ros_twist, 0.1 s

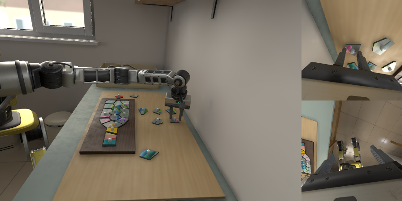R 320 -118 331, 0 0 -100, 0 -100 0, 110. L 338 680 34, -16 16 -97, -74 -68 0, 33. Base. Camera 848 118 431, -72 57 -39, 60 80 7

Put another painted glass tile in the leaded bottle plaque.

right_twist: {linear: {x: 0.000, y: 0.000, z: 0.000}, angular: {x: 0.00, y: 0.00, z: 0.00}}
right_gripper: {position: 0.110}
left_twist: {linear: {x: 0.000, y: 0.000, z: 0.000}, angular: {x: 0.00, y: 0.00, z: 0.00}}
left_gripper: {position: 0.000}
cmd_vel: {linear: {x: 0.000, y: 0.000}, angular: {z: 0.00}}
